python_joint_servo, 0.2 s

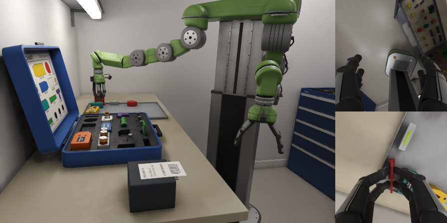R joints 80 62 4 29 141 116 -11, 187 -816 916, 0 -1 -100, 31 95 -1, 0, tips 18 -6 147, 18 10 147, -18 8 146, -18 -7 146. L joints 7 -44 77 85 72 -161 166, 369 229 905, 0 0 -100, 19 -98 0, 126, tips 18 74 147, 18 -74 147, -18 -74 147, -18 74 147. Torso joints 705. Base. Camera 1199 364 1225, -82 -52 -26, -54 84 3
right.servo_j([1.399, 1.089, 0.069, 0.501, 2.461, 2.029, -0.190])
right.gripper.move(0.000)
right.move_thumb(0.018, -0.006, 0.147)
right.move_index(0.018, 0.010, 0.147)
right.move_middle(-0.018, 0.008, 0.146)
right.move_ring(-0.018, -0.007, 0.146)
left.servo_j([0.115, -0.772, 1.336, 1.487, 1.255, -2.818, 2.904])
left.gripper.move(0.126)
left.move_thumb(0.018, 0.074, 0.147)
left.move_index(0.018, -0.074, 0.147)
left.move_middle(-0.018, -0.074, 0.147)
left.move_ring(-0.018, 0.074, 0.147)
torso.move(0.705)
base.move(0.000, 0.000, 0.000)

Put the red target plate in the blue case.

right.servo_j([1.399, 1.076, 0.093, 0.510, 2.446, 2.058, -0.206])
right.move_thumb(0.018, 0.006, 0.141)
right.move_index(0.018, -0.009, 0.138)
right.move_middle(-0.018, -0.007, 0.139)
right.move_ring(-0.018, 0.008, 0.139)
